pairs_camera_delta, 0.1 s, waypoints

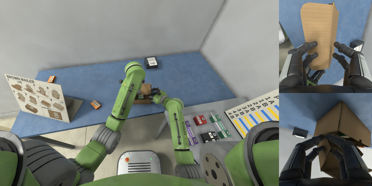R 94 -1 790, -38 -29 88, -79 59 -15, 1, tips 19 -9 144, 18 8 145, -18 8 147, -18 -10 147. L -22 -44 705, -1 17 99, -1 -99 17, 43, tips 18 29 146, 18 -29 146, -18 -29 146, -18 29 147. Base. Head -2 56. Camera 767, 0 -56 -83

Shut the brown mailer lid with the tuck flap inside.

R: position x=+0 y=+0 z=+1 rotation rx=-0.1 ry=-0.1 rz=-0.3 grip=+1 thumb thumb_x=+0 thumb_y=+2 thumb_z=-1 index index_x=+0 index_y=-2 index_z=-1 middle middle_x=+0 middle_y=-9 middle_z=-4 ring ring_x=+0 ring_y=+10 ring_z=-4 | L: position x=+1 y=+0 z=-1 rotation rx=-0.9 ry=-0.2 rz=-0.1 thumb thumb_x=+0 thumb_y=+1 thumb_z=+0 index index_x=+0 index_y=+0 index_z=+0 middle middle_x=+0 middle_y=+0 middle_z=+0 ring ring_x=+0 ring_y=+0 ring_z=+0 | base forward=-1 left=+0 turn_left=+0.0 | head pan=-0.6 tilt=-0.1
